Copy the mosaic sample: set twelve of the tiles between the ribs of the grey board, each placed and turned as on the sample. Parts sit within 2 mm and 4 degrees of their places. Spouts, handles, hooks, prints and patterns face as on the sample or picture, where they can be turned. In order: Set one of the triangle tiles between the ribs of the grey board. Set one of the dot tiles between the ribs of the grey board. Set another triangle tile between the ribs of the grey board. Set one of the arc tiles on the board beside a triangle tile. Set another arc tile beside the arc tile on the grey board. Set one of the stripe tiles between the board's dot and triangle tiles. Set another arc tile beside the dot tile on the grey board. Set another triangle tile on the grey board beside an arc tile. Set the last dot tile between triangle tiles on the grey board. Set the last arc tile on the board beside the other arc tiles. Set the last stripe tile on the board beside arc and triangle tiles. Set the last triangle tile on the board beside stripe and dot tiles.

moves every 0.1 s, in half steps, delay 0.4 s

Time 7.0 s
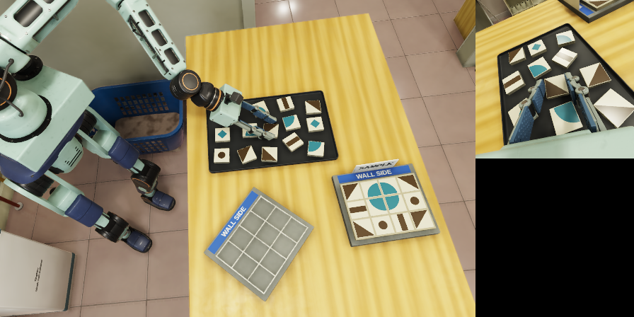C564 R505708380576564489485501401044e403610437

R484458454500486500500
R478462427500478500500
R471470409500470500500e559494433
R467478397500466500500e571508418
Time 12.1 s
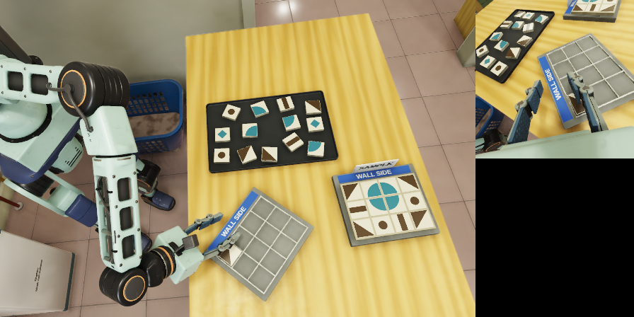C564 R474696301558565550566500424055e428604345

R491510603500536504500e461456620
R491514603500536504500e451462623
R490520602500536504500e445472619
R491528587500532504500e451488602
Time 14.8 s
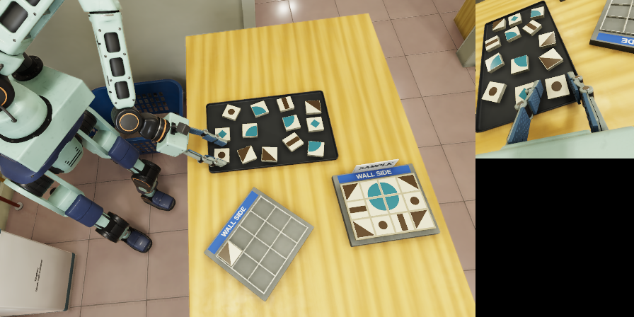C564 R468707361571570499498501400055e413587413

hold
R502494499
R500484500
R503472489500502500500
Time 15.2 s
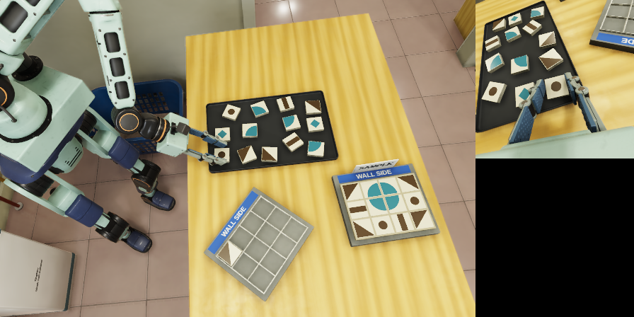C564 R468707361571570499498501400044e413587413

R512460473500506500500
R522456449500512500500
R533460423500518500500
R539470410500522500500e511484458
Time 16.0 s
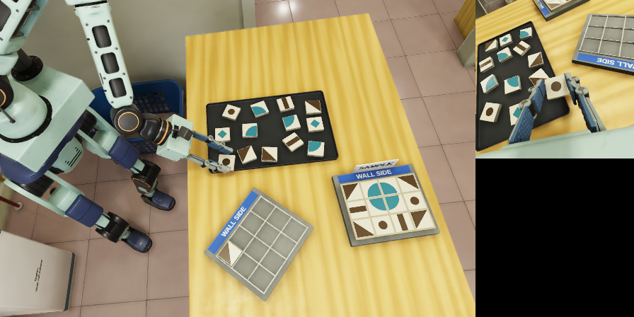C564 R474695347571570491487501401044e410577405

R542494402498524501500
R542498402499524498500
R542502402499524498500
R543506403500524500500
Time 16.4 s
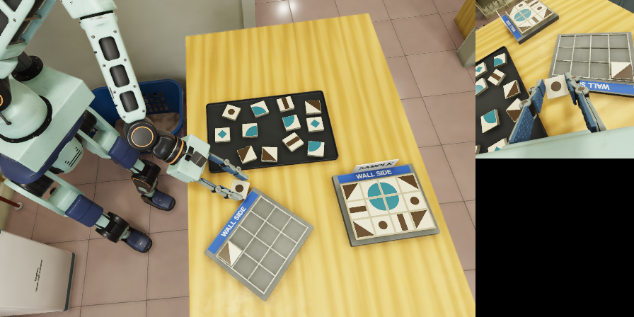C564 R482692328568570481472502404044e414576395

R542512406500524500500
R539516413500522500500
R532522425500518500500
R523524451499512498500
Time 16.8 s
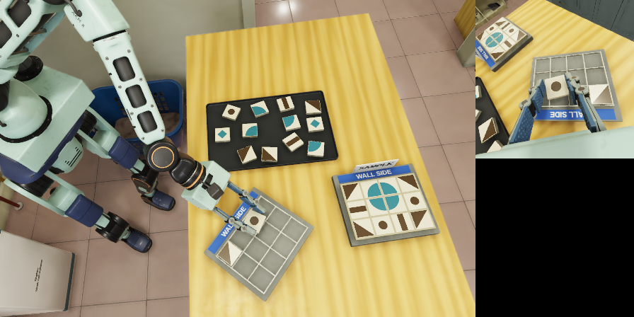C564 R493692304563571467453501412044e420580383

R513524474
R505516493500502500500
R501508497
hold
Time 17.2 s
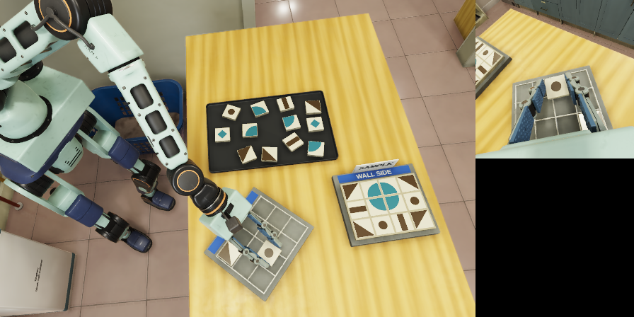C564 R500695287557571459441501419044e424585369

hold
hold
hold
hold
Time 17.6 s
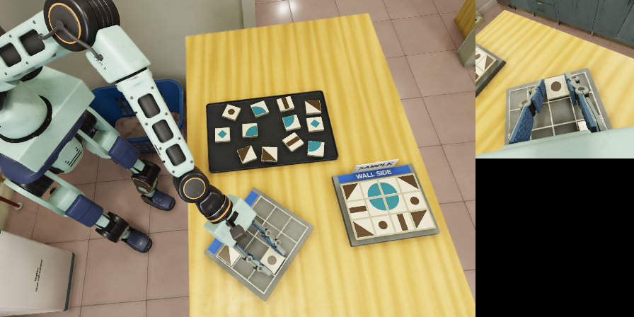C564 R502699283556571457438501421044e426590366

R503514501
R503524501499500498500
R503522501
R501512502
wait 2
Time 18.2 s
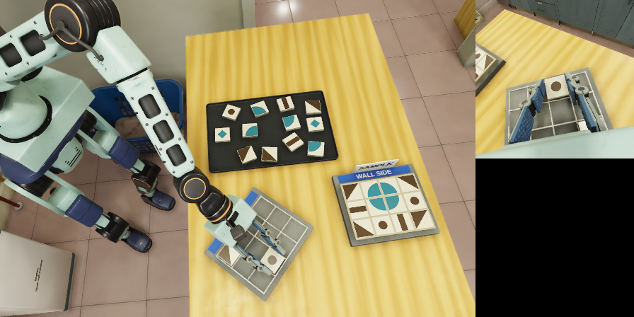C564 R502699283556571457439501421044e427591366

hold
R500500500500500500511
hold
hold
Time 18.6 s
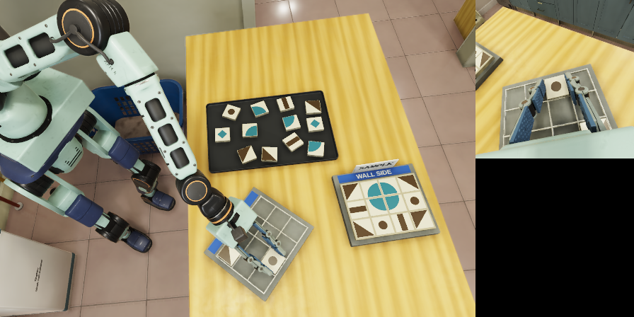C564 R502703284557570457439501421044e428594368

hold
hold
hold
R498490505
R496478514500502500500
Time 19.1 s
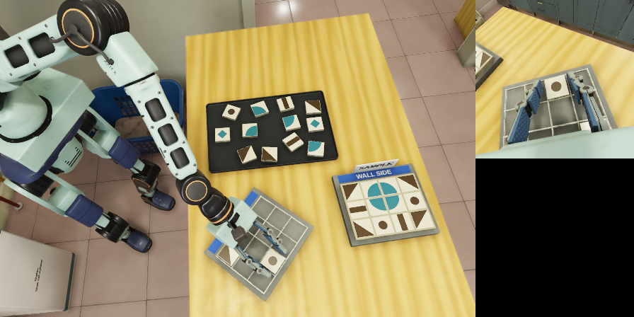C564 R502703284557570457439501421055e428594368

R493468538497508499500
R487466564496514497500e488484591
R486470590496518497500e483498628
R482478601496522497500e475512641
R481488606496524497500e466520637
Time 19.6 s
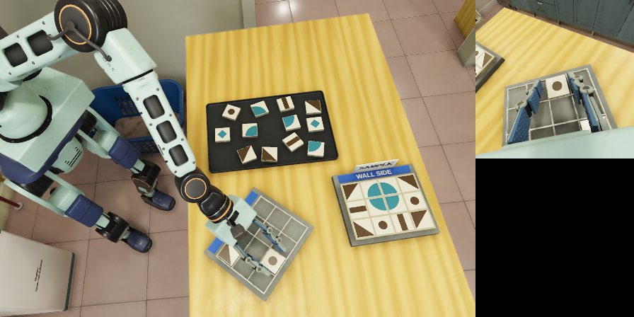C564 R502701285557570457438501421055e427592369

R480494609495524496500
R479498607494524497500
R481502606495522498500e457496571
R480508609496522497500e462488548
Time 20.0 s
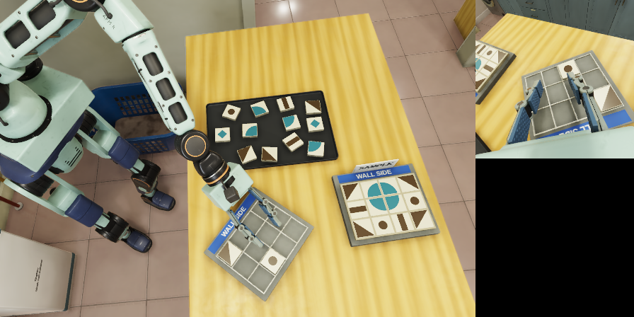C564 R499695303552568448429501430055e424591394

R482510608495522496500e468488533
R482514608495522498500e477498529
R481522606496522500500e489504517
R483530594497520499500e500514512
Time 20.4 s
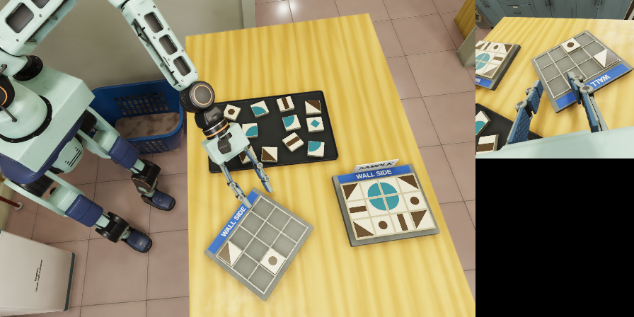C564 R494694327543565438418501443055e414593416

R487534576497516499500e507522505
R491532546497510499500e510522501
R495524521e507516501
R497514504e504508500
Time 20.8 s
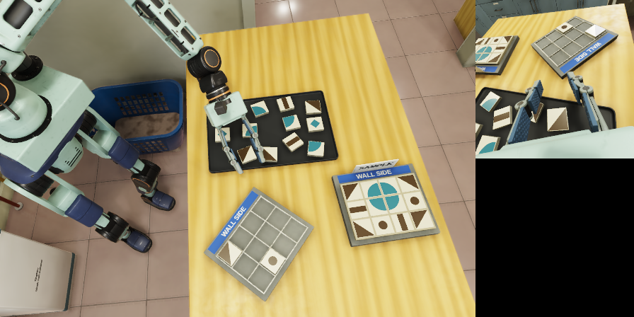C564 R490697350534562429409501458055e409592423

R501506502e503506501
Re502502499
hold
R499500498500502500500
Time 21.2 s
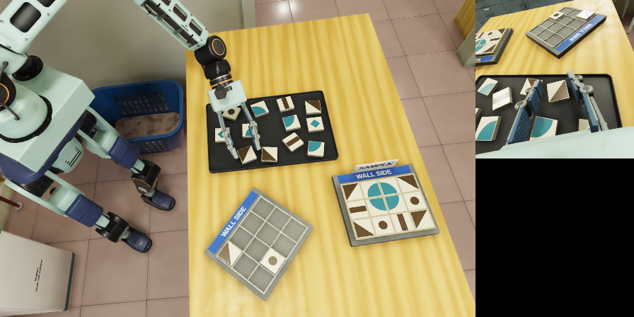C564 R488703362528560425406501465055e410597424

hold
hold
R501510502
R501518502
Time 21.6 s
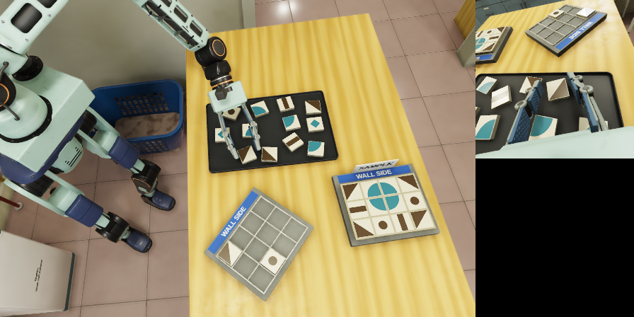C564 R488704362528560425406501465055e410597424

R501516502
R501508502
R500502500502498499500
hold
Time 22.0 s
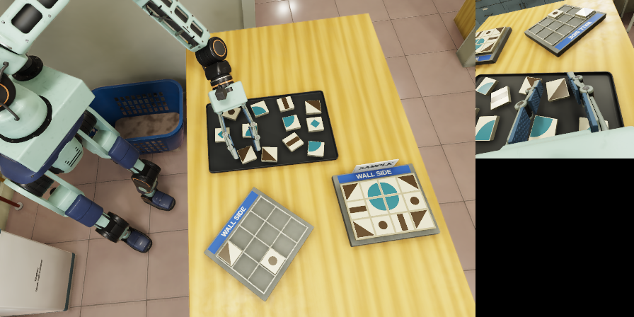C564 R488704362528560425406501466055e411598424

R500500500500500500500
hold
hold
R500500500500500500481
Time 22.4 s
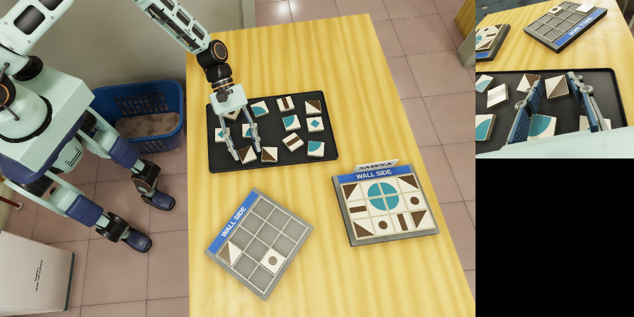C564 R488707362528560425406501466055e411600425

hold
hold
hold
hold
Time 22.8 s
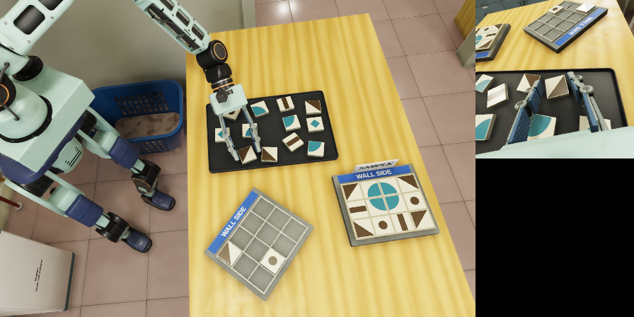C564 R488707362528560425406501466055e411600425

hold
R500498500
R500486500500500500490
R503472496
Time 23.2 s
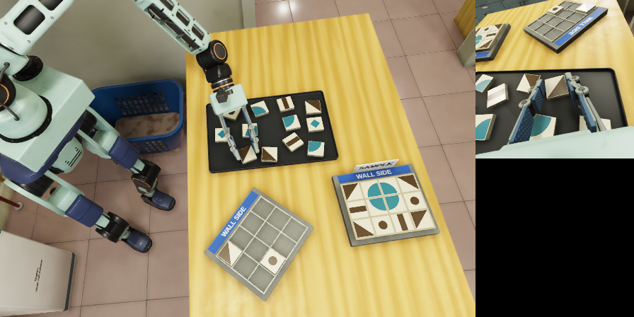C564 R488707362528560425406501465045e411600425

R510458476500494500500
R521450452500486500500
R536452428500480500500e500470479
R545464411500476500500e509486479
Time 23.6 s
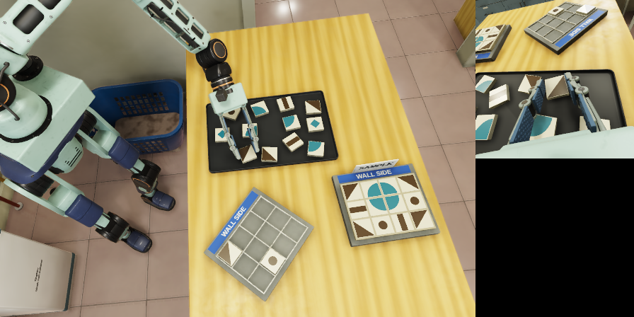C564 R488705362528560425406501465044e411599424

R549476402500474500500
R548484401499474498500
R547490399499472498500
R547496403500472500500
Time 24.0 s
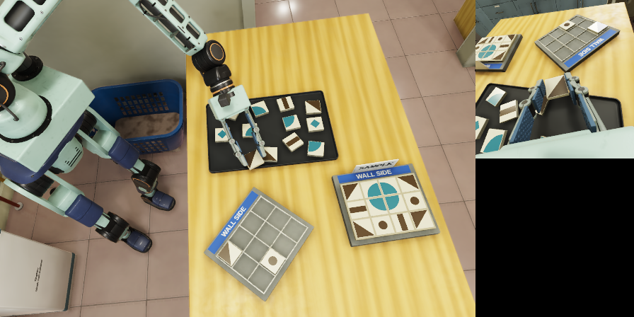C564 R493697353535561428410501457044e410591421

R548502401500472500500
R550508404499472498500e541624491
R548516417499474498500e539614472
R538524429499480498500
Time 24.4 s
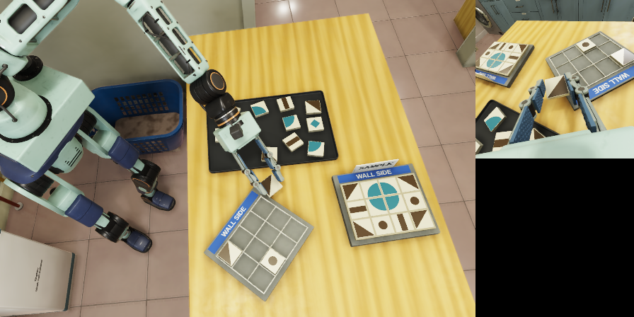C564 R504693328550561438422501438044e415595416

R524528453499486498500
R512522480
R504514495497498499500
R502506499
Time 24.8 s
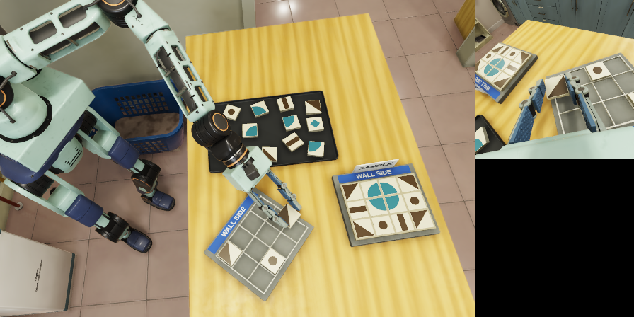C564 R514695308560561449435501424044e424616412

R502502499
hold
hold
R501506502
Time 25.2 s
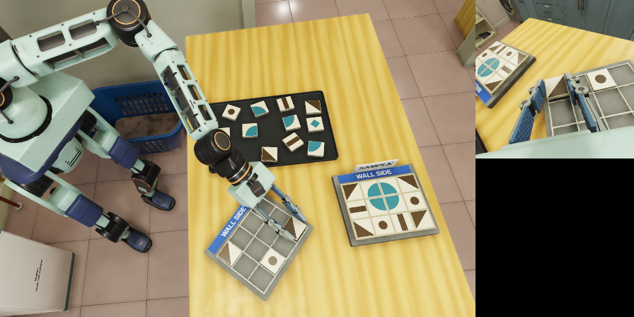C564 R516699304563560451438500421044e428626407

R501514502
R500520500
R500520500
R500514500
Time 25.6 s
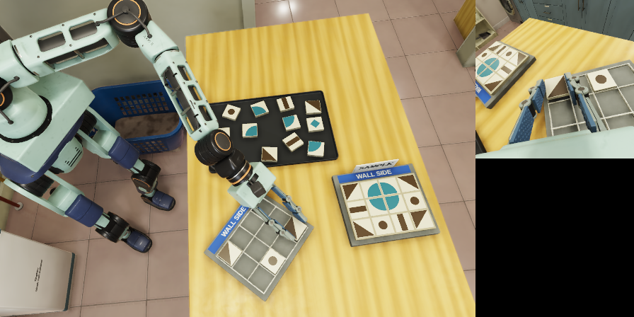C564 R517699303563560451438501421044e428627406

R500508500
R500502500502498499500
hold
R500500500500500500500
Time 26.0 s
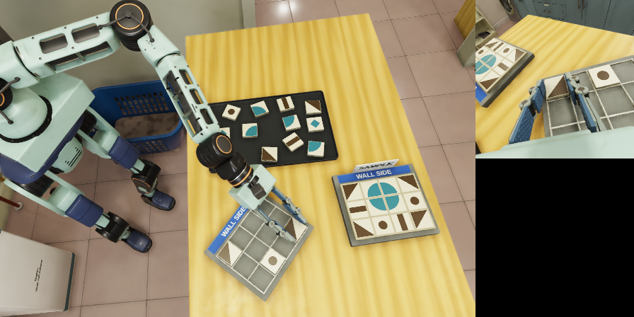C564 R517704304563560451438501421044e428629406

hold
hold
R500500500500500500511
hold
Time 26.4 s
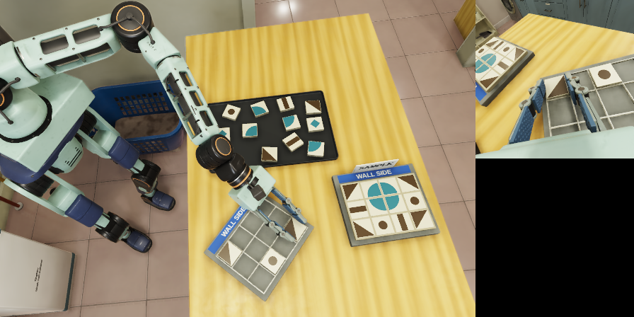C564 R517704304564560452439501421044e428631406

hold
hold
hold
hold
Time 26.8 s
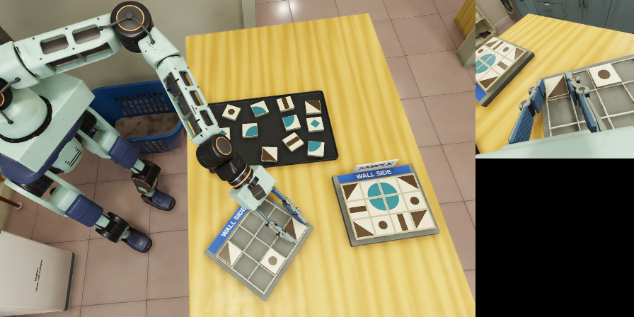C564 R517704304563560451439501421046e428631406

R498490505
R494478515500496500500
R485466540500490500500e481494540
R477464565500484500500e471496559
R470470587500480500500
R466480596500478500500
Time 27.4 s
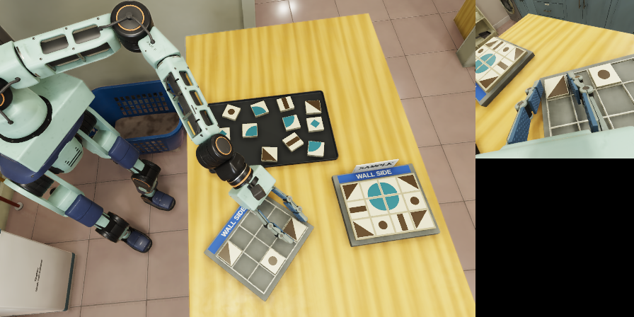C564 R517704304563560451439501421055e428630406

R463486603500474500500e451506573
R462492605500474500500e444514569
R461498608500474500500
R463502607500474500500
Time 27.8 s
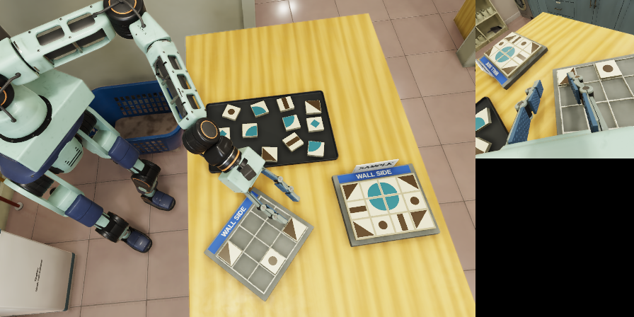C564 R512696317568560459448501415055e422628418

R462506605500474500500e442510552
R463510607500472500500e438516553
R464514604500474500500e438518545
R463522603501474502500e440518540
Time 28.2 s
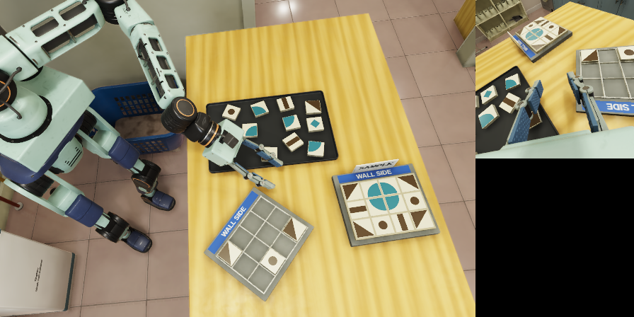C564 R503694340575560472465501406055e410630433

R466530592501476502500e447524532
R475532575500480500500
R483530548500488500500
R492524523500494500500
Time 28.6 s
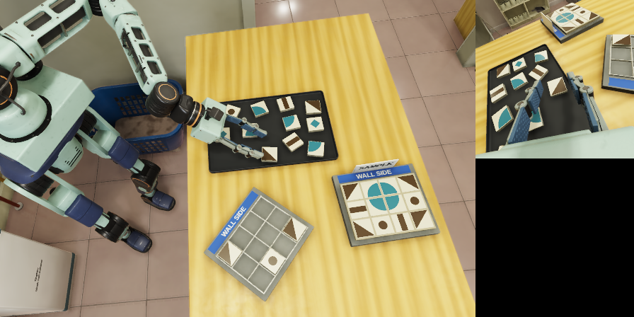C564 R495696363580559487484501401055e396632445

R497516506
R501506502
hold
hold
